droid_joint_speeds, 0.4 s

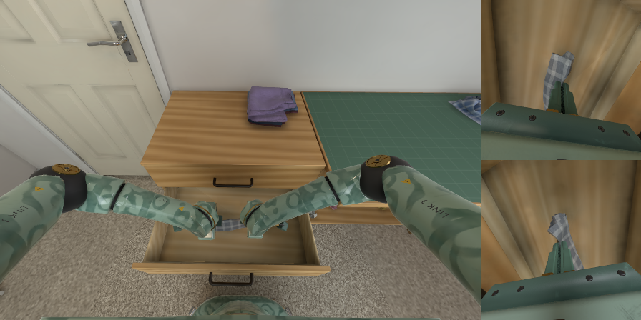R joints 76 12 -123 94 58 -74 41, 416 -45 622, 31 0 -95, -95 1 -31, 2. L joints 73 24 -119 101 52 -74 35, 410 103 621, 30 0 -95, 95 -1 30, 3. Torso joints 254. Base. Head 0 52. Camera 178 0 1282, 62 0 -78, 0 -100 0

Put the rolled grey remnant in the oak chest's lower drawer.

[-0.14, -0.04, -0.03, -0.20, -0.23, 0.09, 0.01, 0.95, -0.13, -0.06, -0.01, -0.20, -0.21, 0.10, 0.01, 1.00, 0.000, 0.000, 0.000, 0.000, 0.00, 0.00]
